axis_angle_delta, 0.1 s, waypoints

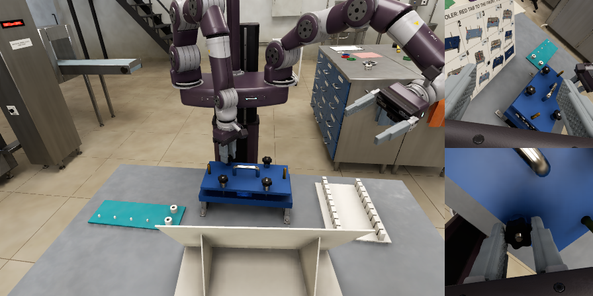R 316 -15 146, 1 0 -100, 77 -64 1, 30. L 513 329 372, 27 -88 -40, -87 -40 29, 94. Base. Camera 1075 39 651, -85 -8 -52, -7 100 -4

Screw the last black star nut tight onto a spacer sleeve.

right position: 0.0 0.1 0.1; rotation: -0.05 0.13 -0.99 1.0; gripper: 0.0
left position: 0.0 0.0 0.0; rotation: 0.73 -0.06 -0.68 0.3
